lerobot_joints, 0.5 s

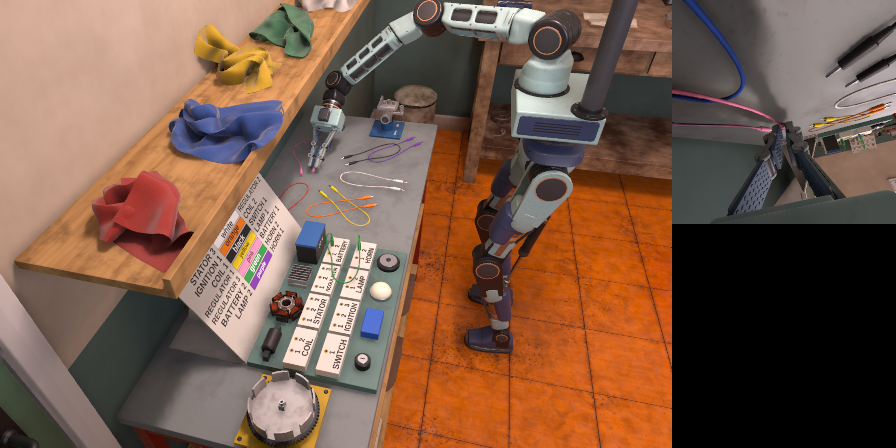R joints 24 88 41 58 16 49 67, 670 174 829, 9 81 -58, -99 11 0, 8. Torso joints 435. Base. Camera 243 1424 1721, 21 -72 -66, -97 -25 -3
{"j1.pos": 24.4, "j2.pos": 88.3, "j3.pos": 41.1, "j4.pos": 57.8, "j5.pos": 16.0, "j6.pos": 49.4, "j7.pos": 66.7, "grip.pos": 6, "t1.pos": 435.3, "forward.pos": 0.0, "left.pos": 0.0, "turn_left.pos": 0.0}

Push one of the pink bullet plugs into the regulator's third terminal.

{"j1.pos": 28.3, "j2.pos": 65.4, "j3.pos": 40.6, "j4.pos": 94.3, "j5.pos": 19.6, "j6.pos": 21.3, "j7.pos": 71.9, "grip.pos": 0, "t1.pos": 435.5, "forward.pos": 0.0, "left.pos": 0.1, "turn_left.pos": 0.0}
